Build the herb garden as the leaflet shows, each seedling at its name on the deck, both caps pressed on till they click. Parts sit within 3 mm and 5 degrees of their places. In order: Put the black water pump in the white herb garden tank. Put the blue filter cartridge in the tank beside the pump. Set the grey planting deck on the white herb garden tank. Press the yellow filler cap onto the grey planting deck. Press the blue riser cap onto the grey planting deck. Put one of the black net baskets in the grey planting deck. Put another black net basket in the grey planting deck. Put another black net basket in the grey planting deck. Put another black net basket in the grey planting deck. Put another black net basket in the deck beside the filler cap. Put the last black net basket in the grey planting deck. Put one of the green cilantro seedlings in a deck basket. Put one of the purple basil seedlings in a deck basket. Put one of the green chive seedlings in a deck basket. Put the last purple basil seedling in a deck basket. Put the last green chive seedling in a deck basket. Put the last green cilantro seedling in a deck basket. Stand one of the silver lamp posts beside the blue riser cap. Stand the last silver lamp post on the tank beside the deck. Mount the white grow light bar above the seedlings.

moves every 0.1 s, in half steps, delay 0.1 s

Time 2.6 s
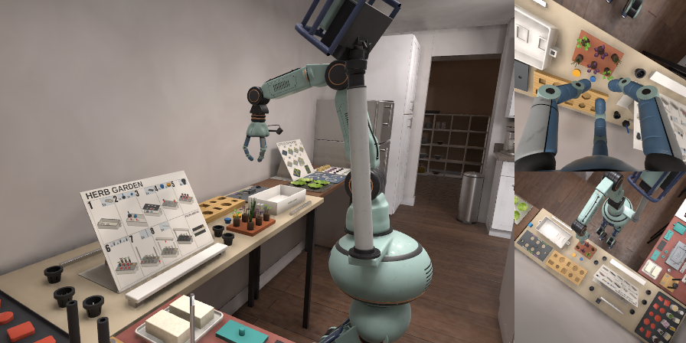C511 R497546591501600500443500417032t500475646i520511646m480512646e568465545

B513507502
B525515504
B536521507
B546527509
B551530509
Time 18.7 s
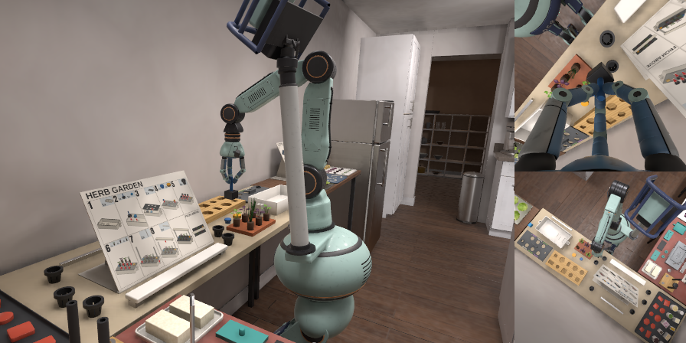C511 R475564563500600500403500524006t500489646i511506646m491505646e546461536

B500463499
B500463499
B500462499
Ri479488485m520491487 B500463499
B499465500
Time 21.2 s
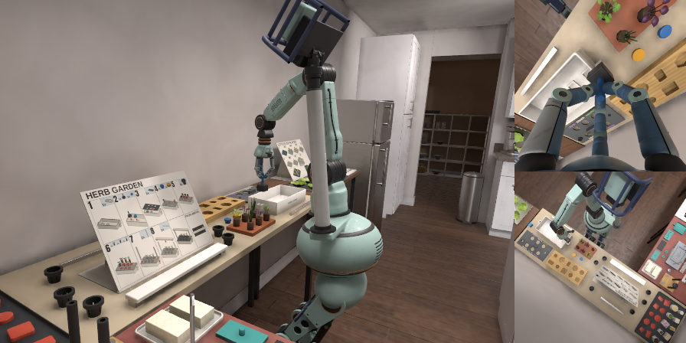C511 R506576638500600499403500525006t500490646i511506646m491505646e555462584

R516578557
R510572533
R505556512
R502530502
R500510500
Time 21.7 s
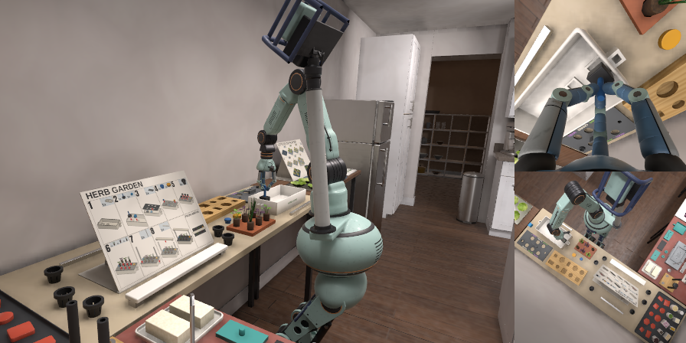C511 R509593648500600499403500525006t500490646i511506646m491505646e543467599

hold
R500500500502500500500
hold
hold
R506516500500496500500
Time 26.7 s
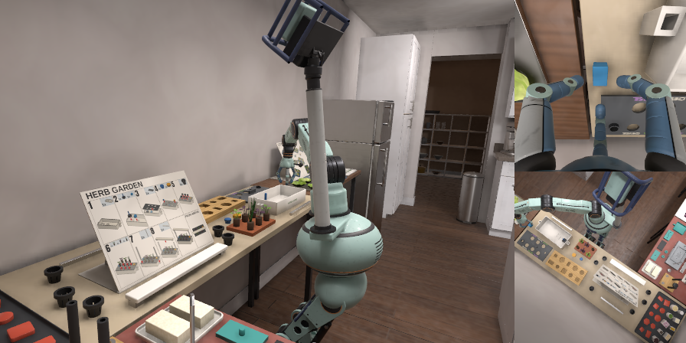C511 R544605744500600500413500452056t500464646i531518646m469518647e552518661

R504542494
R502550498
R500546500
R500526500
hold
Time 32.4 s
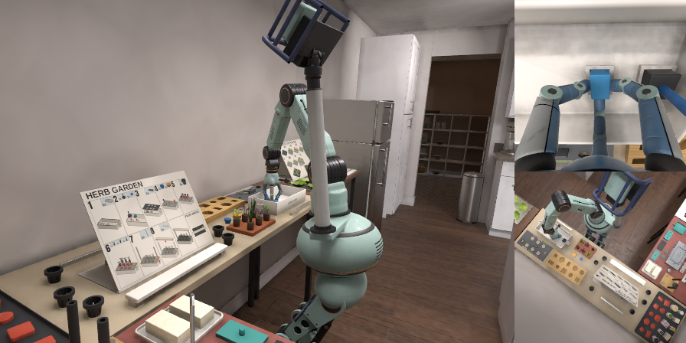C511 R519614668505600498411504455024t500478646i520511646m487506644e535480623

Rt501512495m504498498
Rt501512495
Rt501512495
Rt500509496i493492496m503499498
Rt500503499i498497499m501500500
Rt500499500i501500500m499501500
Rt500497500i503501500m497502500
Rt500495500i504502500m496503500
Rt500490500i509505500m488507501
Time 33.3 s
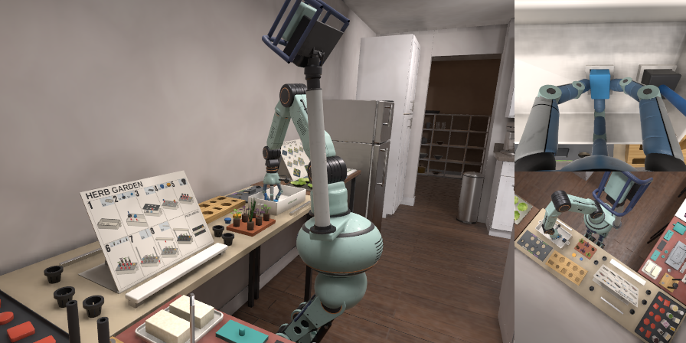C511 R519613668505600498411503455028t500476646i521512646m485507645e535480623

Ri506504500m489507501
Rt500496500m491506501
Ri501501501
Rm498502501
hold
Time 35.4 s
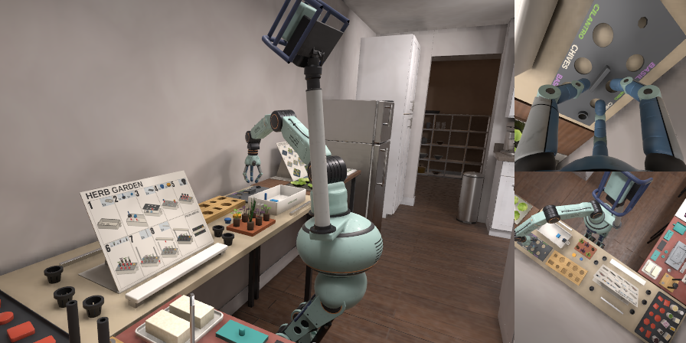C511 R491601722501600499410501544036t500475647i522513646m478513646e526511648

hold
hold
R500500500500500500500
hold
hold
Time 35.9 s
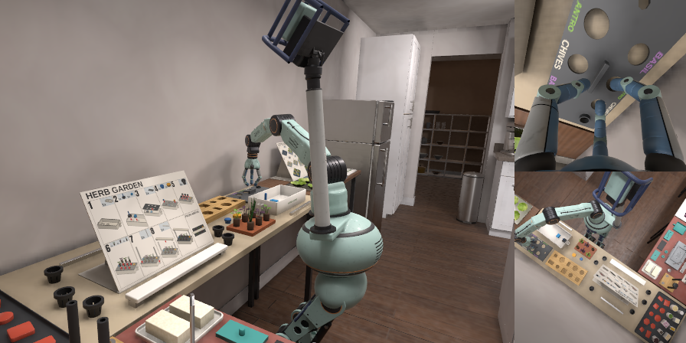C511 R491605724500600500413500550036t500475647i522513647m477513646e526514650

R502520500
R504540502500502500500
R502548502
R500542502
R500526498
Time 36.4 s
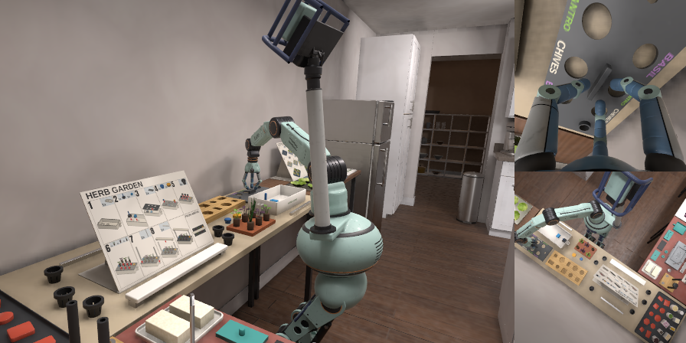C511 R491611725500600500414500551036t500475647i522513647m477513646e526517651

hold
hold
hold
Rt500505500i496497500m504498500
hold
Rt500505500i496497500m504498500
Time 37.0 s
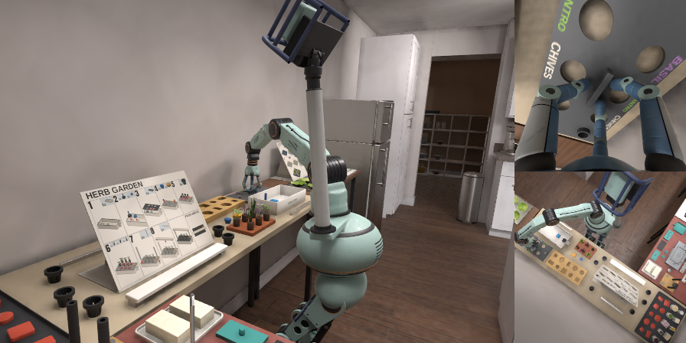C511 R491615724500600500414500551034t500476647i522513647m478513646e525519652

Rt500505500i495498500m504498500
Rt500505500i496498500m504498500
Rt500505500i495498500m504497500
Rt500505500i495497500m504497500
Rt500500499i495497500m504497500
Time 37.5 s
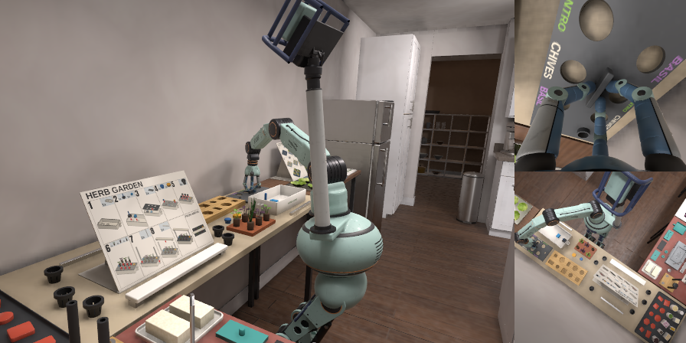C511 R491615724500600500414500551019t500484647i515509647m484509646e525519652

Rt500499499i495497499m504498500
Ri495496499m500500499
Ri495496500m499500500
Ri495496500
Ri494496499
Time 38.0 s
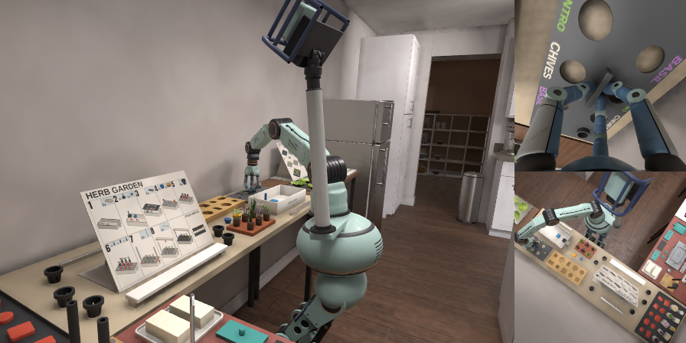C511 R491615724500600500414500551014t500483647i510506648m487508646e525519652

Rt500505498i492494495m507496497
Rt500516493i481487485m519489488
Rt500525486i472482474m528484478
R500496500t500526484i472481473m527484477
R500478500t500526484i472481473
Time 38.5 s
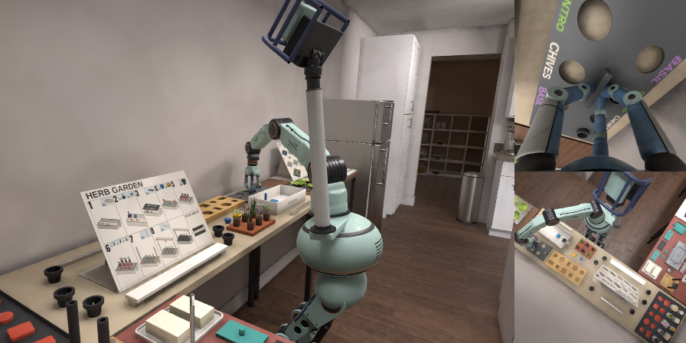C511 R491615724500600500414500551005t500484646i503505645m493505644e525519652

R500456500
R504430496
R509408487i472481473
R518398469
R528402450500502500500
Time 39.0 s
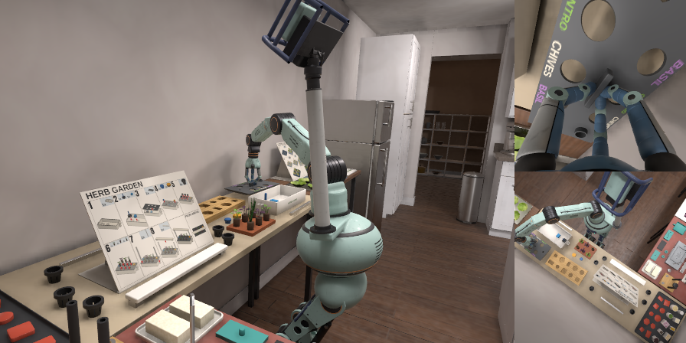C511 R492601723500600500414500551004t500485646i503505645m493505643e527510648

R539420431
R549444415
R555464406498502498500
R562478402
R570488403498502500500
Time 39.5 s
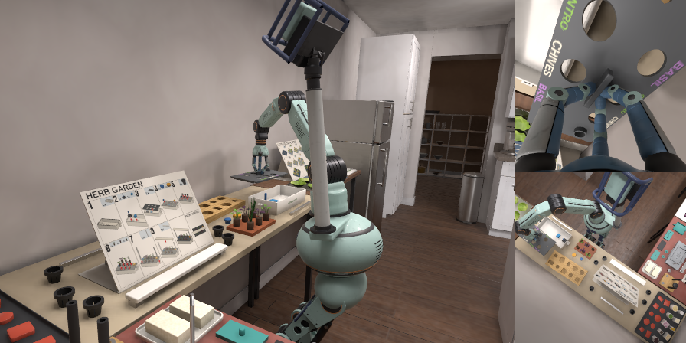C511 R504582704500600501414499552004t500485646i503505645m493505643e535485630

R575496408498502500500
R572508419
R570520429498502498500
R548530454
R528534474
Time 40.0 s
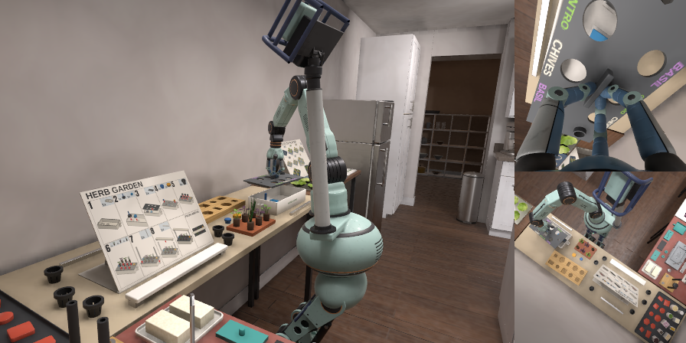C511 R523584680500600501415499553004t500485646i503505645m493505643e545471612

R513522489
hold
R500498500
hold
hold
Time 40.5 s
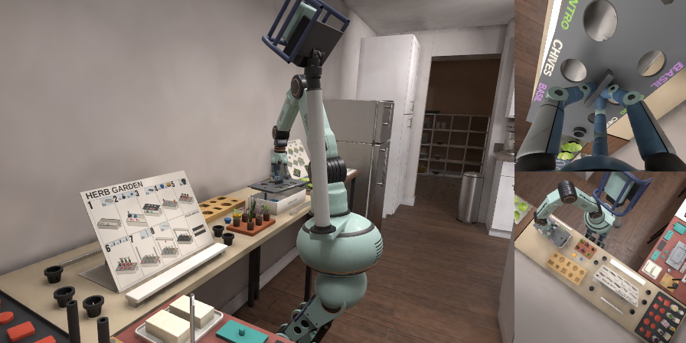C511 R527588677500600500415500553004t500485646i503505645m493505643e546471612

R496514498502494496500
R494528496502490494500
R496534498504492498500
R500532502506498502500
R502524502
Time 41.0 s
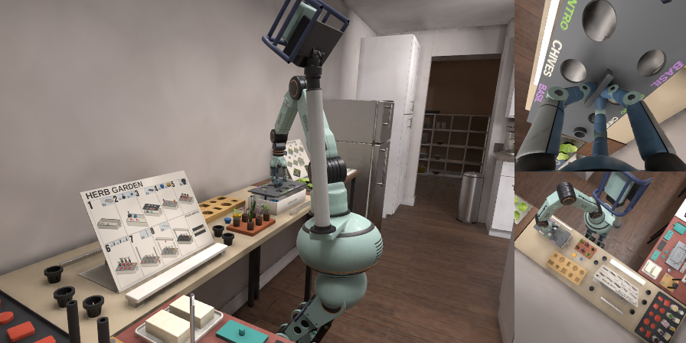C511 R526594676502600502413501549004t500485646i503505645m493505643e544472614

R502514500
R502508494
R503504490498500498500
R500508494496500498500
R500510500494500496500
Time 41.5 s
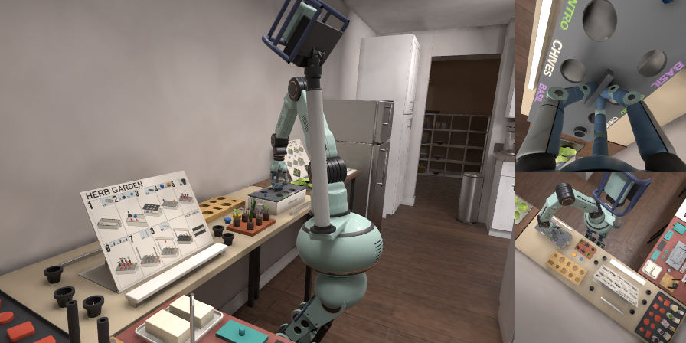C511 R526598676502600503413500549004t500485646i503505645m493505643e543473616

hold
hold
hold
R502504498498500500500t500513493i485489488m514491490
Rt500499500i499500500m501500500
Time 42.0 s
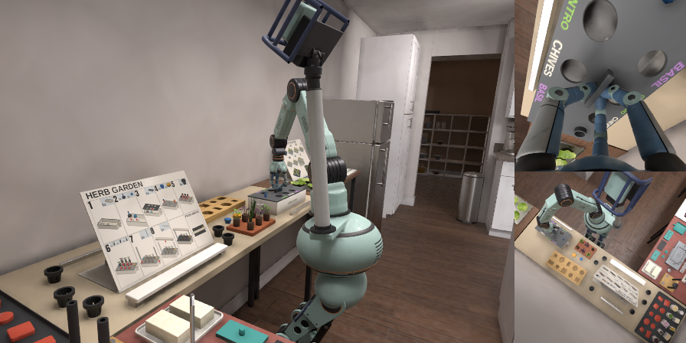C511 R526599676503600501413503549004t500485646i503505645m493505643e542475618

Rt500498500i502501500m498501500
R500504498500500500500t500496500i503501500m497502500
Rt500489500i515506499m491504500
Rt500488501i520507500m489505502
Rt500495500i520507500m490504502
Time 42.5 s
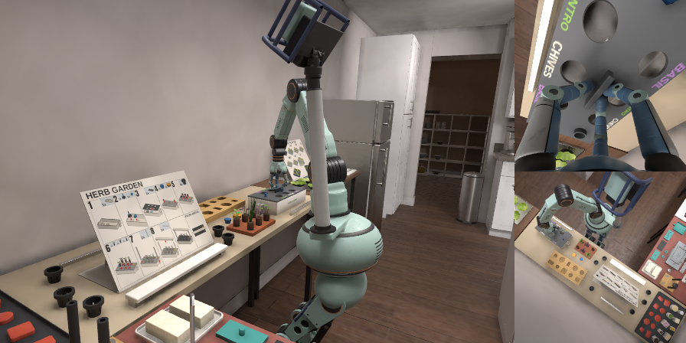C511 R526600676503600500413503549021t500477646i511510645m486509644e542475618

Ri509503501m494503502
Rt500501500i501500501
Rm498501501
hold
Ri499499500
hold
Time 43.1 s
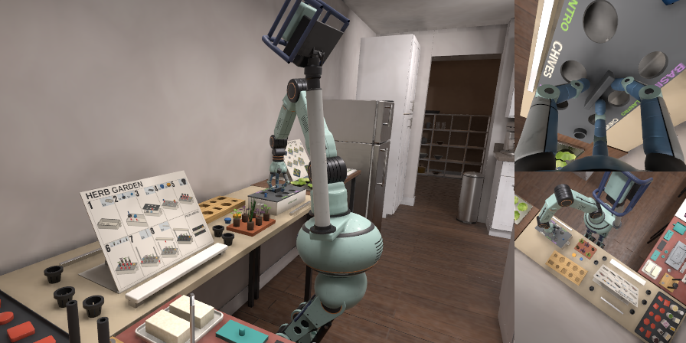C511 R526600676503600500413503549036t500474646i523514647m478513647e542475618

R500486500t500490500i509505500m491505500
R500464500
R485448487500496500500i507504500
R463444463500490500500
R439456439500486502500
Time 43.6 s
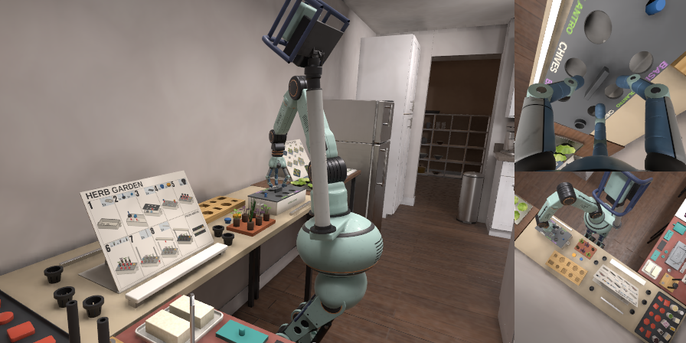C511 R524592674503600501412503547055t500464646i531518647m470518647e544472613

R422478424498484502500
R412498415498482502500
R410510415498482502500
R412518415498482502500
R412526415498480502500
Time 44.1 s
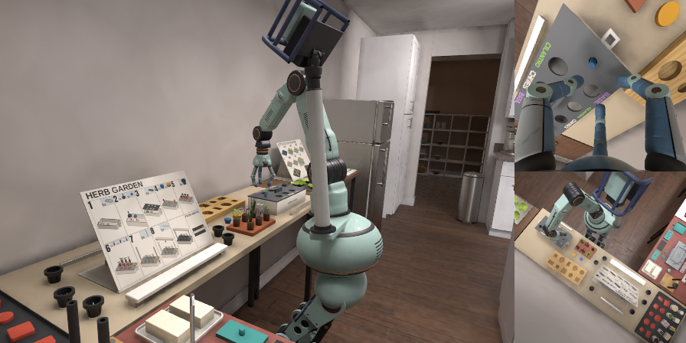C511 R502589653503600501405502532056t500464646i531518647m469518647e541468601

R418534415498480502500
R424542414498480504500
R432548417498482504500
R440556421498482502500
R455558436498482502500
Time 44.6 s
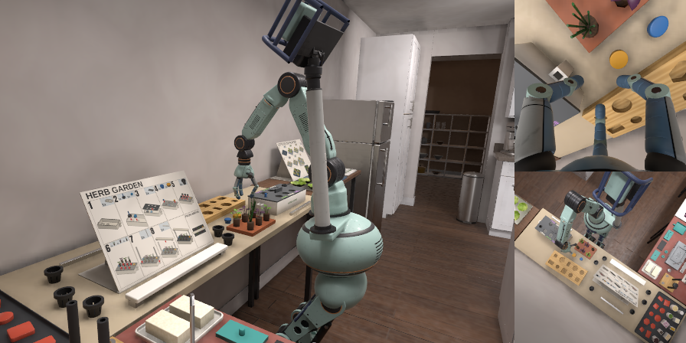C511 R482599630502600501401501515056t500464646i531518647m469518647e531471599

R471554458498484504500
R488540477498490504500
R497520492
hold
R500500500500500500500
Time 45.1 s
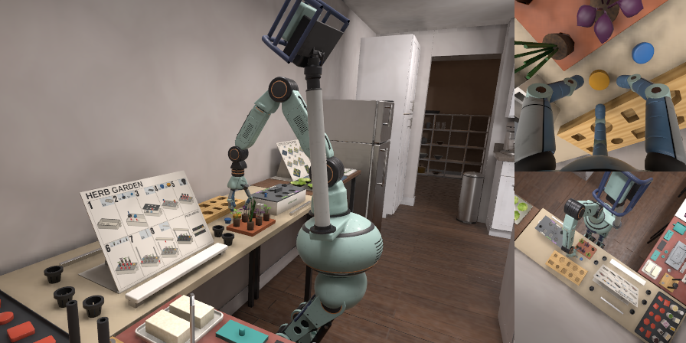C511 R476609622500600500400500505056t500464646i531518647m469518647e522476599

hold
hold
R502518502
R502536504
R500544502
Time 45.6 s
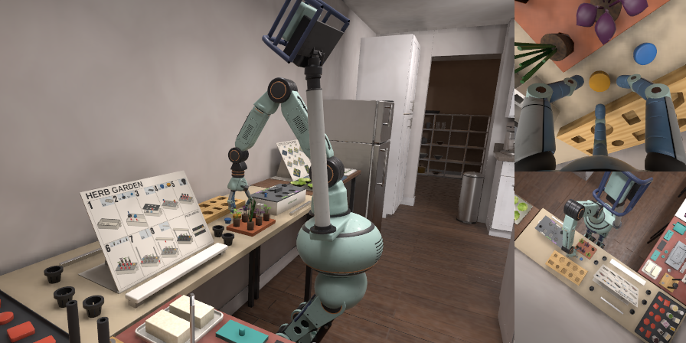C511 R476612622500600500400500505056t500464646i531518647m469518647e521477600

R500540500
R502522500
hold
hold
hold
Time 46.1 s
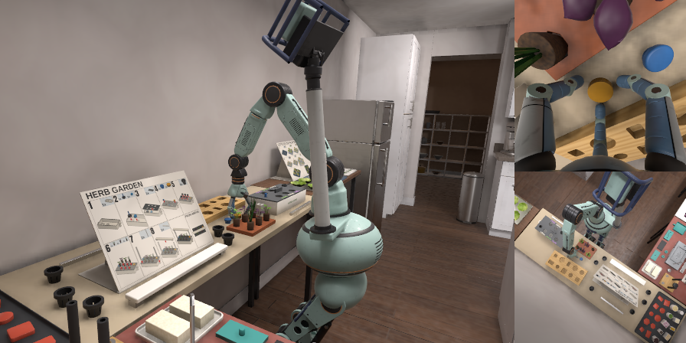C511 R477618622500600500400500505056t500464646i531518647m469518647e516481603

Rt500504500i496497500m505497500
hold
Rt500504500i496497500m505497500
Rt500504500i496498500m505497500
Rt500504500i496498500m505497500
Rt500504500i496498500m505497500
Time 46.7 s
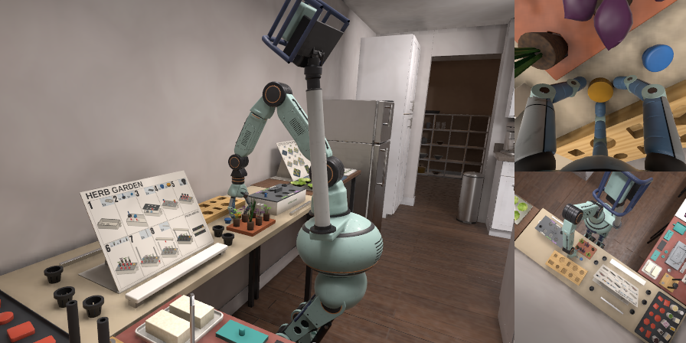C511 R477618622500600500400500505045t500469646i526515647m475515647e516481603

Rt500504500i496498500m505497500
Rt500504500i495498500m502499500
Rt500505498i493496497m508496496
Rt500515494i480489490m521488489
Rt500524488i469482480m531482479
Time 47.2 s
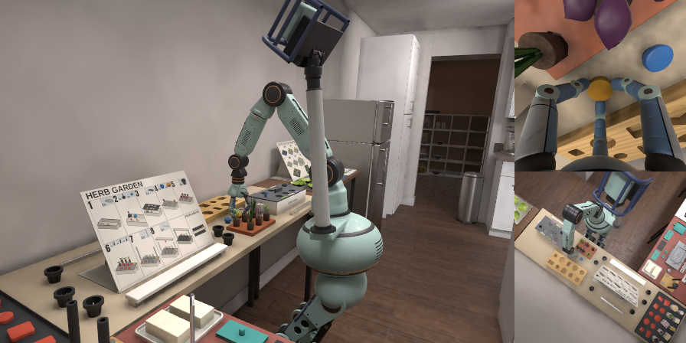C511 R477618622500600500400500505036t500473646i523513647m479512647e516481603

Rt500526487i467481478m533481477
Ri468481478
R500492500
R500480502
R505456510m532483478
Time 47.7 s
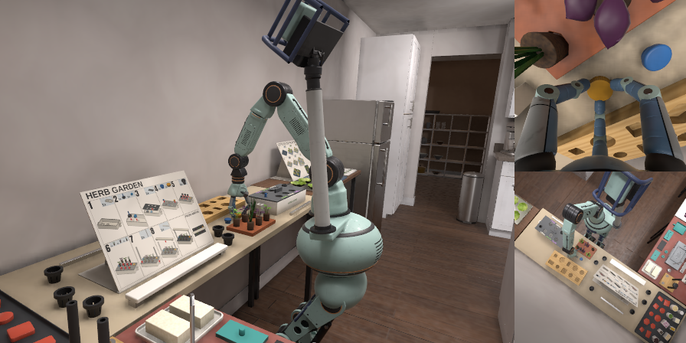C511 R476617622500600500400500505033t500474646i522512646m480511646e517480602

R514434525500502500500
R528424548
R541426569500502500500
R550432584500504500500
R557442591
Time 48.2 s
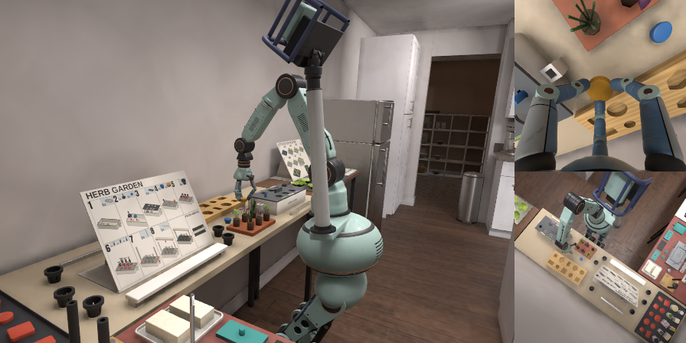C511 R484599635499600500400499507033t500474646i522512646m480511646e529472600

R563452593500502498500
R567458593502504498500
R569466592
R571472592502502498500
R573478594500502498500
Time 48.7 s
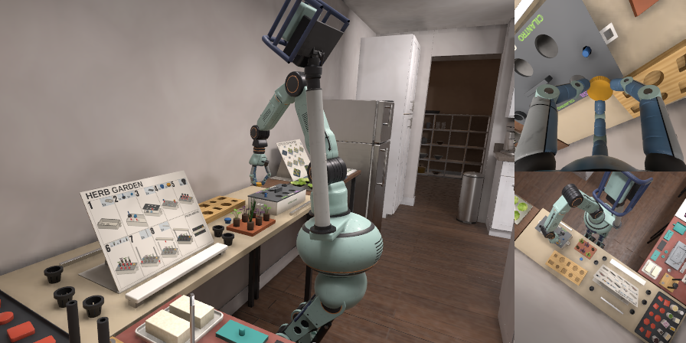C511 R501587660499600500400499509033t500474646i522512646m480511646e540469603

R575482596500504498500
R577488596
R577492594502502498500
R575496594502502498500
R573500598502504498500
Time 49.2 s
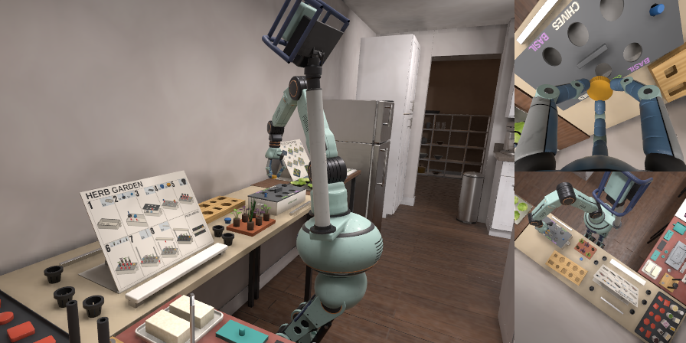C511 R522582685499600499401499512033t500474646i522512646m480511646e544472614

R567508595
R559516589502502498500
R541526567
R525530544502502500500
R510520521
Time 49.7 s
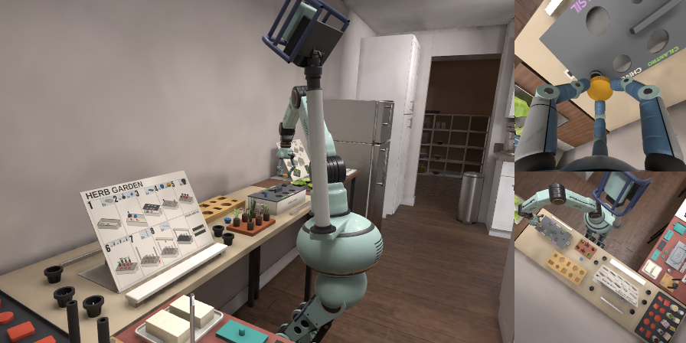C511 R537586707500600500401500514033t500474646i522512646m480511646e548481631

hold
hold
R500500500m533484478
hold
hold
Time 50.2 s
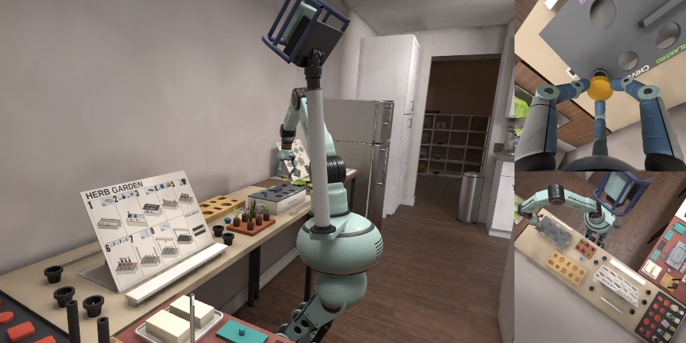C511 R538588709500600500401500514033t500474646i522512646m480511646e548483633

hold
R500520498504500498500
R500538498510500501500
R502538494514500503500
R502530494518500505500
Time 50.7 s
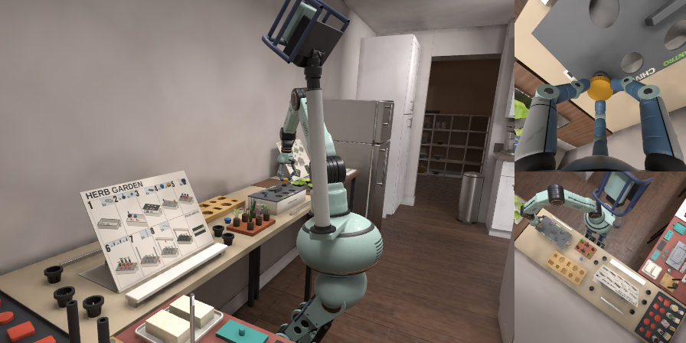C511 R538593709499600505401499514033t500475646i522512646m480511646e548483633

R502518494512500505500
R500510498
R500506504
R498502506
R498502506
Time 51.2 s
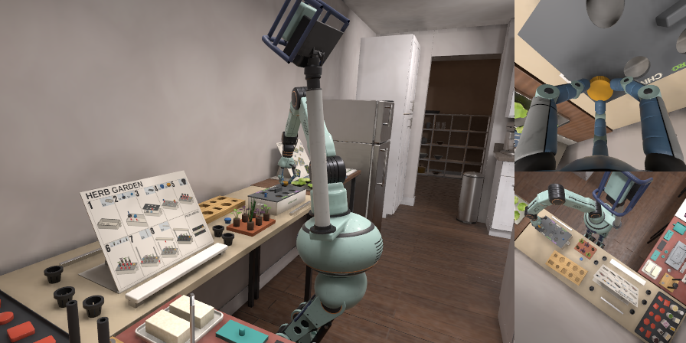C511 R538597708497599512401495514033t500475646i522512646m481511646e548482632

R498502504498500498500
R500506504490500495500
R500508504484500495500
R498512504484500495500
R500512502486500495500
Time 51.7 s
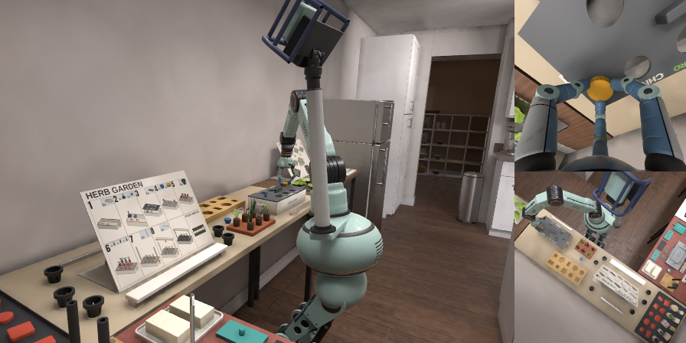C511 R538598709500600504401500515033t500475646i522512646m481512646e547485636

R500508500
hold
R500504498
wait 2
R500510500
R500516500
